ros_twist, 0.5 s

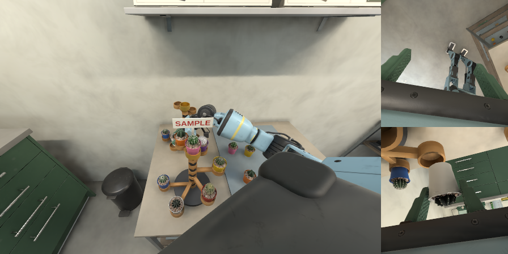R 573 -220 141, 36 62 -70, -86 51 1, 51. L 334 396 420, 0 0 -100, 26 -97 0, 110. Base. Head -32 40. Camera 150 -45 590, 65 -41 -64, -53 -85 0

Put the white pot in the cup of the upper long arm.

right_twist: {linear: {x: 0.034, y: 0.009, z: -0.036}, angular: {x: -0.01, y: -0.02, z: 0.00}}
right_gripper: {position: 0.038}
left_twist: {linear: {x: 0.000, y: 0.000, z: 0.000}, angular: {x: 0.00, y: 0.00, z: 0.00}}
left_gripper: {position: 0.110}
cmd_vel: {linear: {x: 0.000, y: 0.000}, angular: {z: 0.000}}
head: {pan: 0.00, tilt: 0.00}
